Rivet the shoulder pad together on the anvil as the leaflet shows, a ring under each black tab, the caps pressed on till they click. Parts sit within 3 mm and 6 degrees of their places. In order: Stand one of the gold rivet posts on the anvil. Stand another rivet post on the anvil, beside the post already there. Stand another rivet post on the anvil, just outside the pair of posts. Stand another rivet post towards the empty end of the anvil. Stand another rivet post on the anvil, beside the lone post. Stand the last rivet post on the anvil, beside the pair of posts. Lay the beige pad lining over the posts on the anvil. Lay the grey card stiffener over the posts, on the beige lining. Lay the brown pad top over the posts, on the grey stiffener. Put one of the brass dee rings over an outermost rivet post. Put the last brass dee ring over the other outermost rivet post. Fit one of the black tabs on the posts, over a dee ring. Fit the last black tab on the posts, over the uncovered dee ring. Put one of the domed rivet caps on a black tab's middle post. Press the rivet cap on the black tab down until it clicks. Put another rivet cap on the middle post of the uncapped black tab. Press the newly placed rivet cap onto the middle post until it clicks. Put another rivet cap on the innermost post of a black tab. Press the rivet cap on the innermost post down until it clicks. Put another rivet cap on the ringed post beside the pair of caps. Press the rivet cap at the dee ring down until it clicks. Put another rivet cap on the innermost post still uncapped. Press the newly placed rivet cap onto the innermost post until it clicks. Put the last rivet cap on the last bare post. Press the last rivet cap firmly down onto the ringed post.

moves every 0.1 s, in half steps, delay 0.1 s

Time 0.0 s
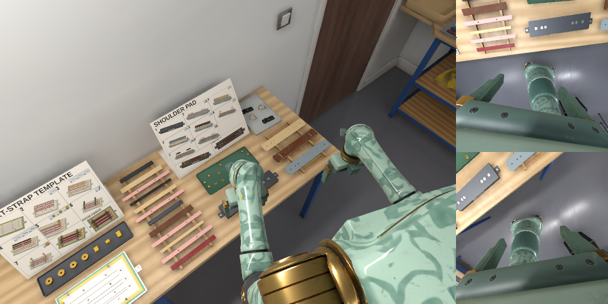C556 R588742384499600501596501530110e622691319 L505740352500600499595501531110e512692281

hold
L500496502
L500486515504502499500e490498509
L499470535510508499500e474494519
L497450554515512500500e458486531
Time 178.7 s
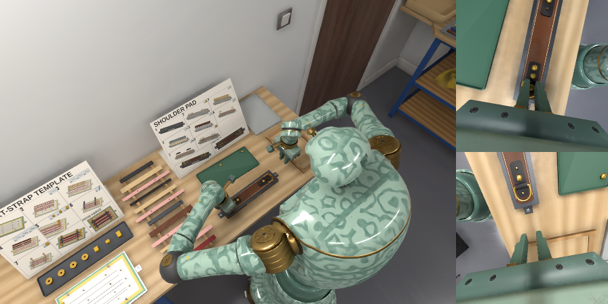C556 R552797433499600500439500579018e619740463 L492809388530593523561500421011e451749308

L498508499
hold
L502504501500500500510
L502502500500500500505
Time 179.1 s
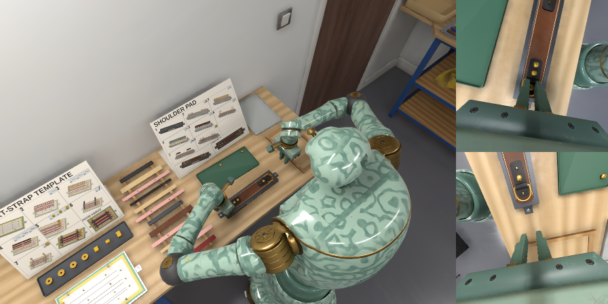C556 R552797433499600500439500579018e619740463 L492810388529593523561500421011e451749308

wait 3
L500500500
hold
hold
L500492498492500510500
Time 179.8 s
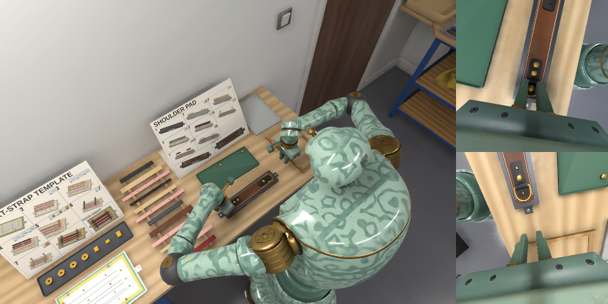C556 R552797433500600500439500579018e619740463 L492811388530593523561500421016e451749308

L499488496483500521500
L497490497480500526500
L495496497478502528500
L495500497477502531500
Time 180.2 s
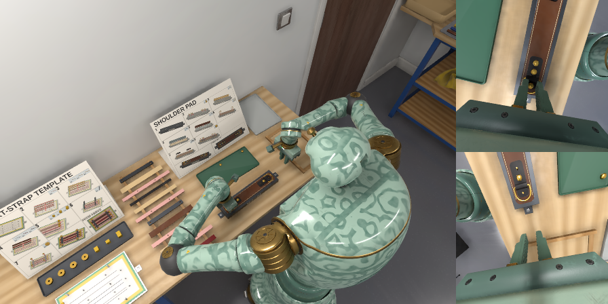C556 R552797433500600500439500579018e619740463 L491809388513599510561500421016e451748318

L495500497478500528500
L498498499486500518500
hold
L500500498
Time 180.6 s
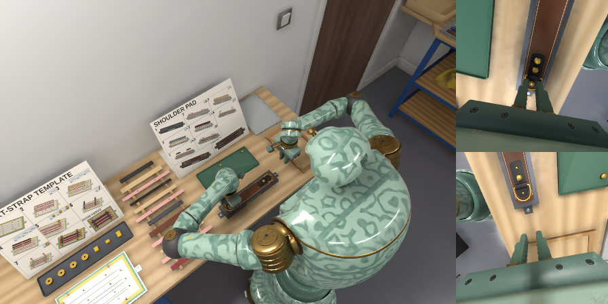C556 R552797433500600500439500579018e619740463 L491809387500600500561500421016e451746327

L500500498500500500484
hold
hold
hold
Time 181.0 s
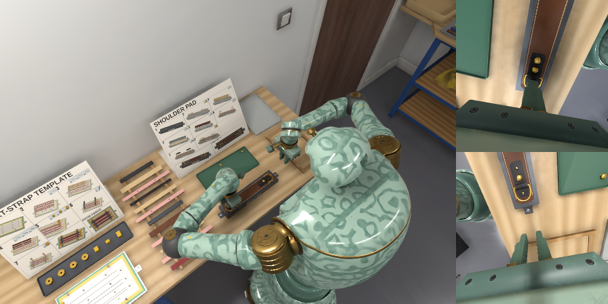C556 R552797433500600500439500579018e619740463 L491809387500600500561500421000e451746327

L500500500
L500506500
L502512500
L502516500
L501520498
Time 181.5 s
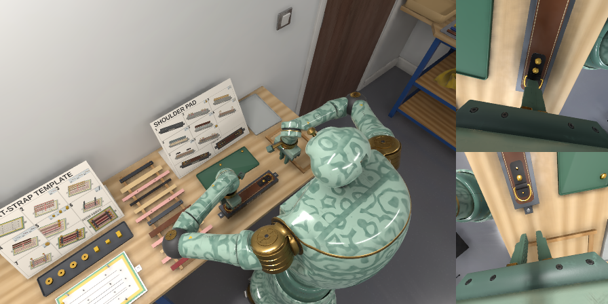C556 R552797433499600500439500579018e619740463 L491810388500600500561500421000e451747327

hold
L500518498
hold
hold
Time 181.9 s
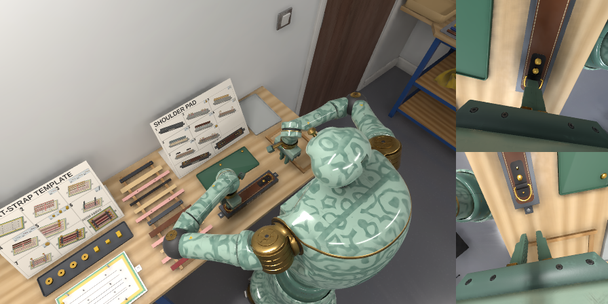C556 R552797433499600500439500579018e619740463 L491810388500600500561500421000e451747327

L500510498
L500502498
L501492498
L502482500500500500518
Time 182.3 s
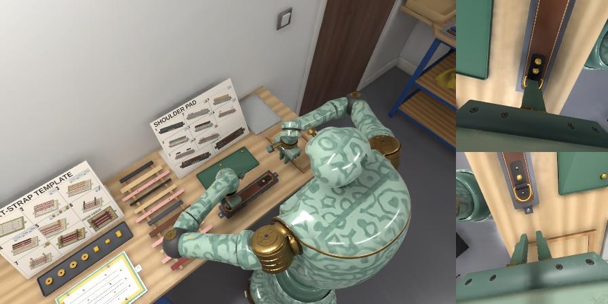C556 R552797433500600500439500579018e619740463 L491810388500600500561500421000e451747328

L500474508
L496472517500506500500
L495480528500520500500
L493488539500534500500
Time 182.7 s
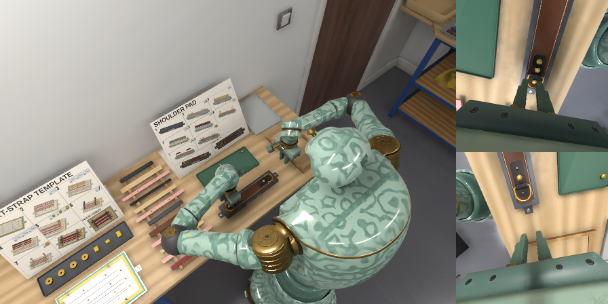C556 R552797433500600500439500579018e619740463 L490805391500600500556500417018e451744331

L492494551500548500500
L490496560502558500500
L488498567502564500500
L489498569500568500500
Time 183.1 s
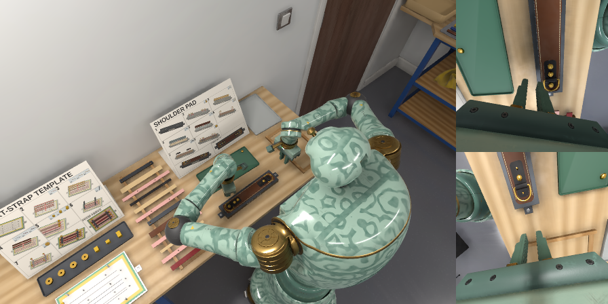C556 R552797433500600500439500579018e619740463 L488804403500600500518500402018e454745340

L489498571502568501500
L489498571502568501500
L487498569502568500500
L487498571502568500500
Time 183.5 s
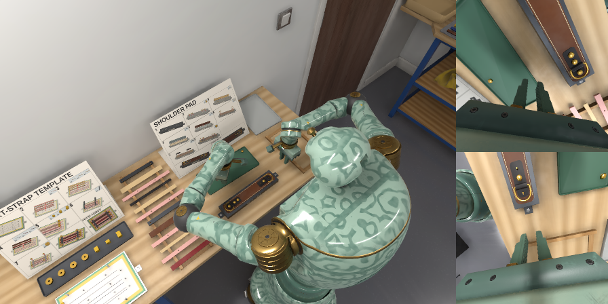C556 R552797433500600500439500579018e619740463 L485804418501600499468499405018e460746351

L487500571502566501500
L489502571502566501500
L489504569502568501500
L488510565502566501500
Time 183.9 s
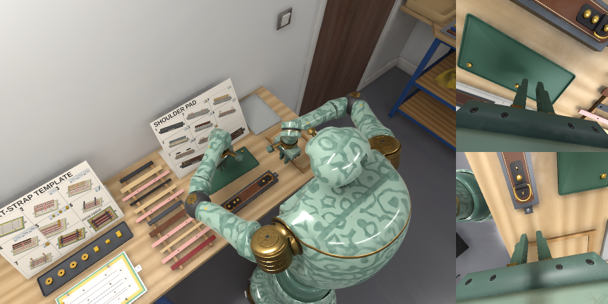C556 R552797433500600500439500579018e619740463 L483804431501600499431500427018e466747360

L490520552502558501500
L493528537502548501500
L496532517502536501500
L497528505502522501500
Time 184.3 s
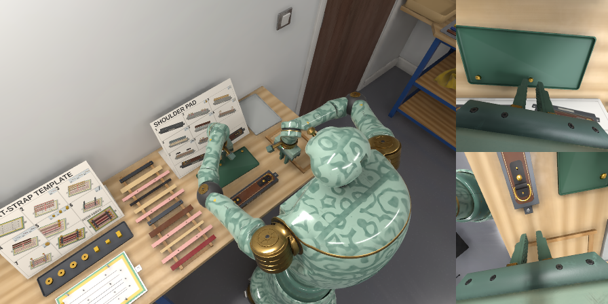C556 R552797433500600500439500579018e619740463 L481810441500600499407500462018e477748370

L500518500
L500506500502502500500
hold
hold
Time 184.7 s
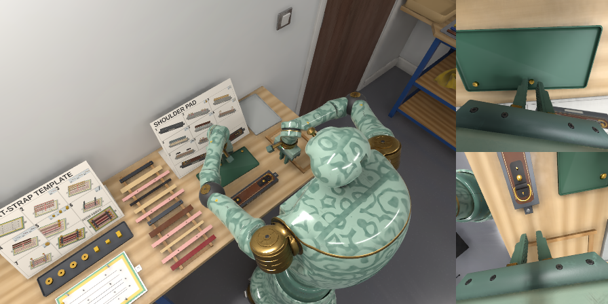C556 R552797433500600500439500579018e619740463 L481812441500600500406500466018e478749370

L500516498
L500530498
L500526498
L502512500
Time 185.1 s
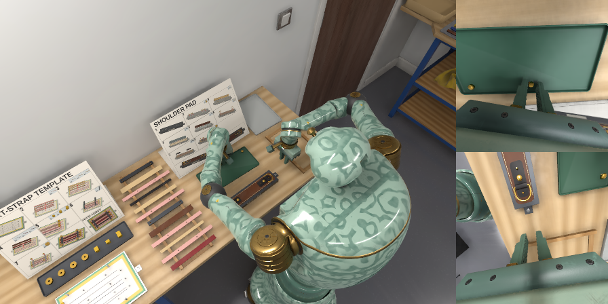C556 R552797433500600500439500579018e619740463 L481816441500600500406500466018e479750370

hold
L500500498
L500500498500500502497
hold
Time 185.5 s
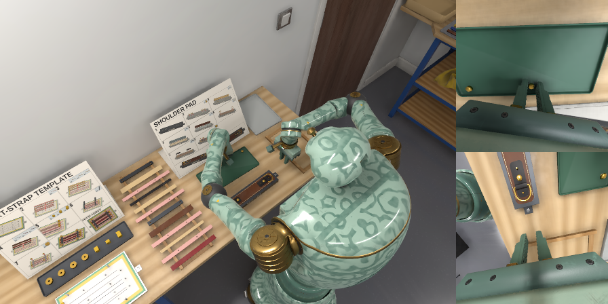C556 R552797433500600500439500579018e619740463 L481817441500600500406500466016e480751370

L500500500500500500497
L500498500
L500498500500500500497
hold
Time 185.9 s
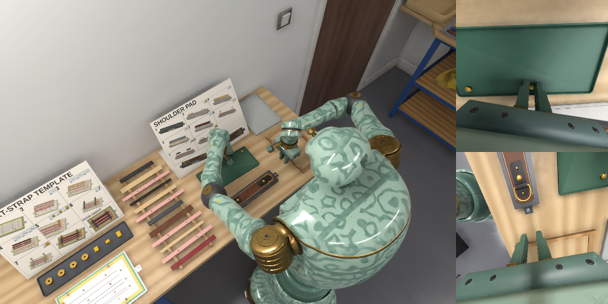C556 R552797433500600500439500579018e619740463 L481817441500600500406500466011e480751370

hold
hold
R515498511 L502490500500500500494
R530498521 L502478500500500500494
R538500528 L502464500500502500495
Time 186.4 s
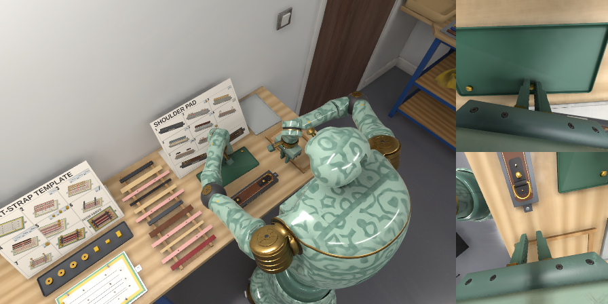C556 R554797435500600500439500579018e620740463 L481816441500600500406500466011e479751370

R535500526 L505456497500504500500
R523498517 L521450484500516498500
L544450468500528498500
L570466449498536500500
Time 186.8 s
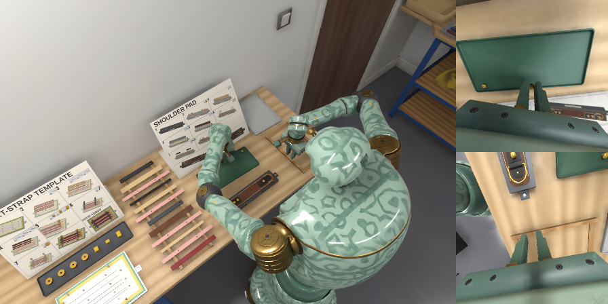C556 R560797440499600500439500579018e629738463 L484806439500600501403500474011e476748368

R500500498 L591484436498540499500
L602496429498544499500
L602500429498544499500
L598502430498542499500
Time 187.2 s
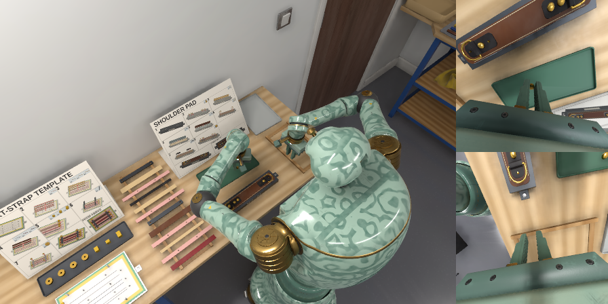C556 R560797439499600500439500579018e629738463 L503803427499600501400499504011e471751362

L591504436498540499500
L577508445498534499500
L562514458498528499500
L541522473498520499500
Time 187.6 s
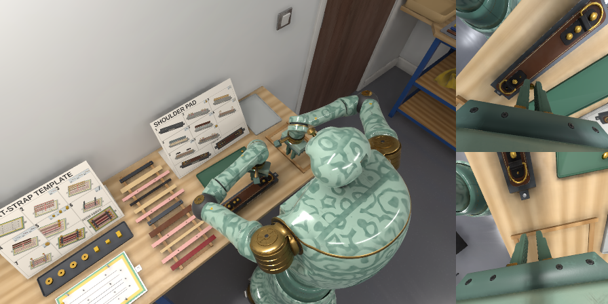C556 R560797439500600500439500579018e629738463 L521804414500600501405500530011e472753361

L521528486500512500500
L507520494500506500500
hold
hold
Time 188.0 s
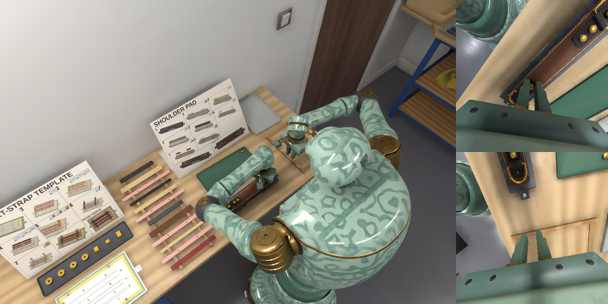C556 R560797439500600500439500579018e629738463 L525809412500600500407500538011e474757360

hold
L503506505
L504512509
L504510507
L502506501
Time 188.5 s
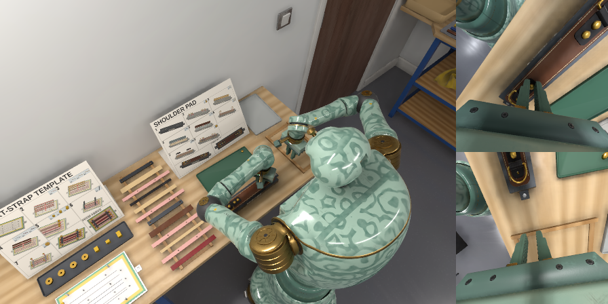C556 R560797439500600500439500579018e629738463 L525810413500600500407500538011e476758361

L501504498
L500504498500500500510
L500502498500500500505
hold
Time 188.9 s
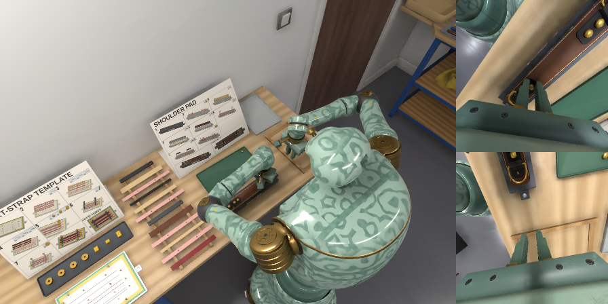C556 R560797439500600500439500579018e629738463 L525811413500600500407500538019e476759360

L500500500
hold
hold
L502490500
L502484501
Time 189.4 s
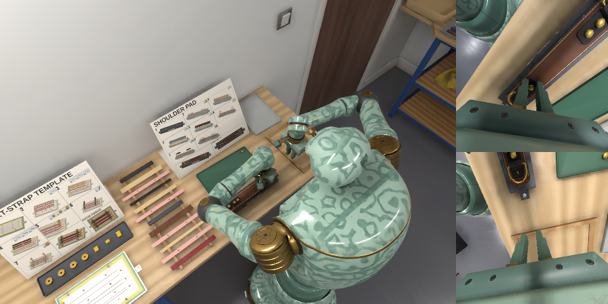C556 R560797439500600500439500579018e629738463 L525811413500600500407500538016e476758361

L503488505
L501494506
L501496504
hold
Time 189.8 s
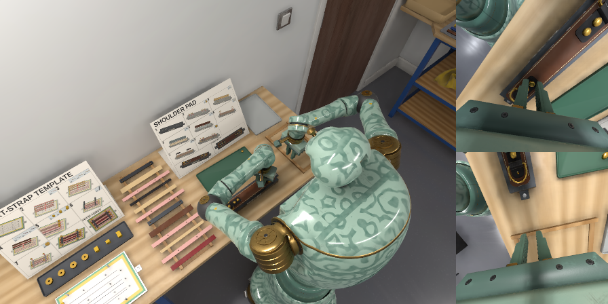C556 R560797439500600500439500579018e629738463 L526809414500600500407500538016e476757362

L500500500
L500500500500500500484
hold
hold
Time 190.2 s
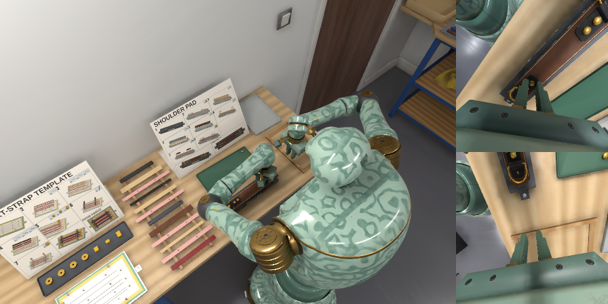C556 R560797439500600500439500579018e629738463 L526809414500600500407500538000e476757362

hold
L500500498
L500506498
L500512500
L500516500
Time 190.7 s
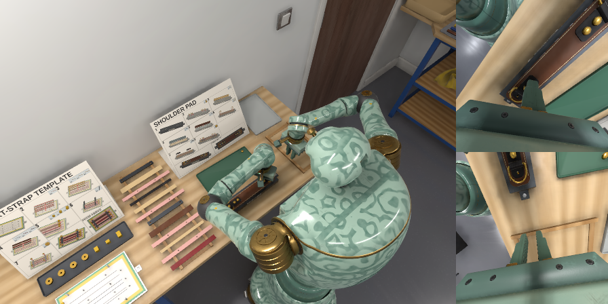C556 R560797439500600500439500579018e629738463 L526809414500600500407500538000e476758362

L501520498
hold
L500518498
hold
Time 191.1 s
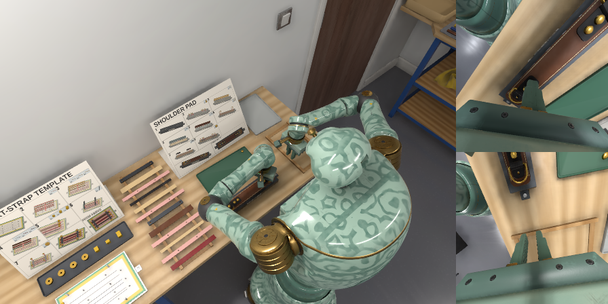C556 R560797439499600500439500579018e629738463 L526810414500600501407500538000e476758362

hold
L500510498
L500500498
L500492500e502500500
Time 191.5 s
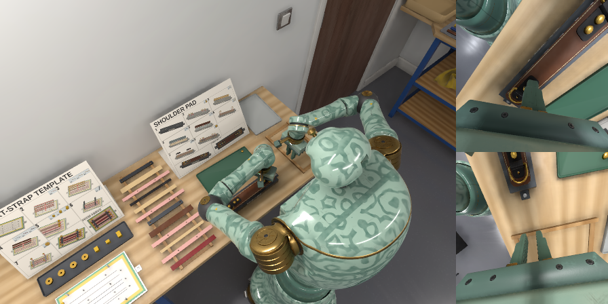C556 R560797439500600500439500579018e629738463 L526810414500600500407500538000e476758362

L500482498500500500518
L497472495
L489470488
L469474477
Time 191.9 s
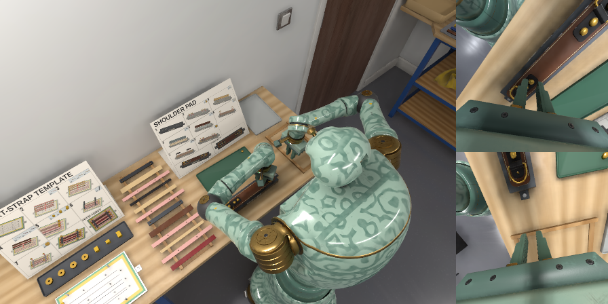C556 R560797439499600500439500579018e629738463 L525807414500600500407500538018e475756362

L451478461
L435480446
L425482439
L422484437e445488421
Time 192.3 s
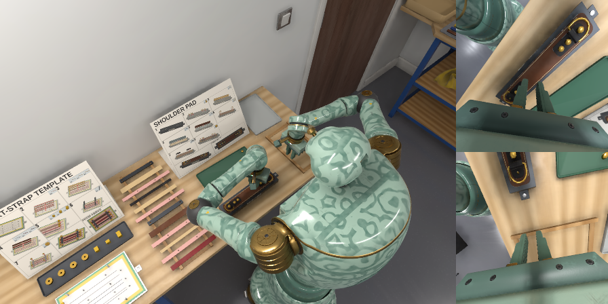C556 R560797439499600500439500579018e629738463 L514801405500600501407500538018e463752350

L425486439498500499500e453490419
L432488445
L441488455
L454490464
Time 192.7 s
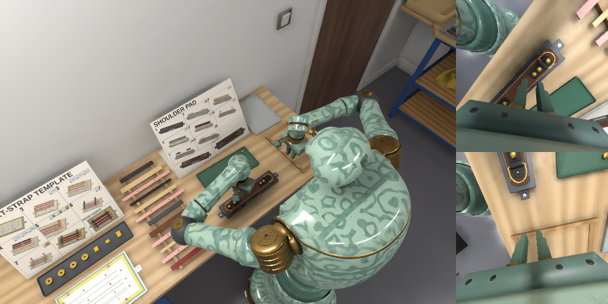C556 R560797439499600500439500579018e629738463 L498798393501600501407500538018e454749334

R498500500500498500500 L466494471
R485502506500488500500 L482496484
R468504512500474500500 L494498493
R447506520500460500500
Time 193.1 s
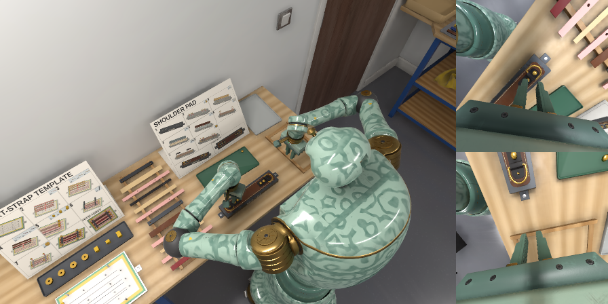C556 R558797440499600500436500577018e628738463 L493797388500600500407500538018e452747328

R434506525500448500500
R422508528502440500500 L500500500
R417510529502436500500
R413510532500436502500
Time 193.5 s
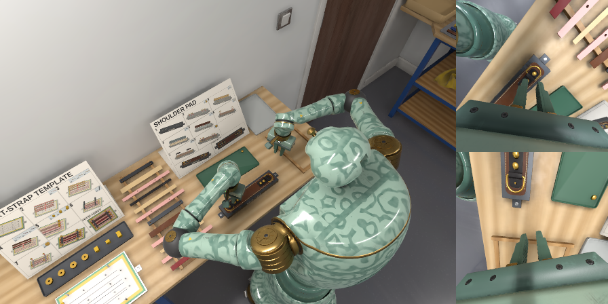C556 R545799445500600500413500549018e615736464 L492797388500600500407500538018e452747328

R413508532500434502500
R415508532500434502500
R413510532500434502500
R415514532502434501500
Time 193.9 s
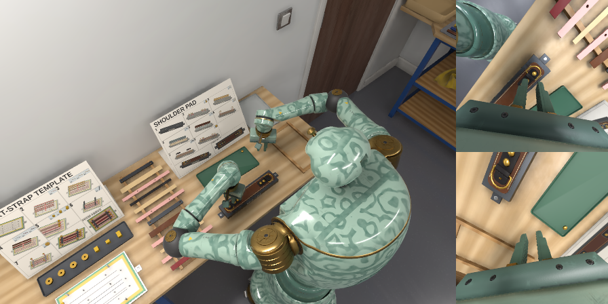C556 R527801451501600499400501502018e597734462 L492797388500600500407500538018e452747328

R421518528502436501500
R436528524500444502500
R455538518501454504500
R478540510503468503500
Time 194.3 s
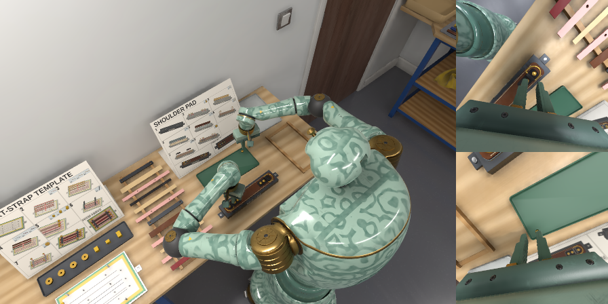C556 R510805457501600499409501458018e580734455 L492797388500600500407500538018e452747328

R494532501502480501500
R502520500
hold
hold
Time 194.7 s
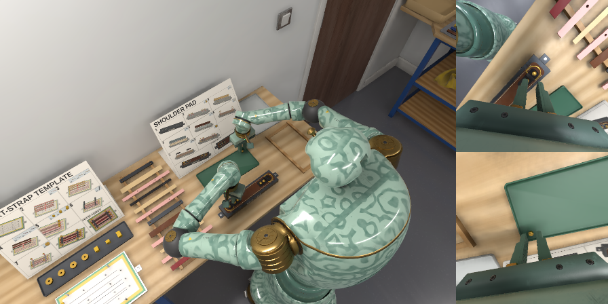C556 R507812459500600500418500443018e576737452 L492797388500600500407500538018e452747328

hold
R504508499
R506516500
R506520500
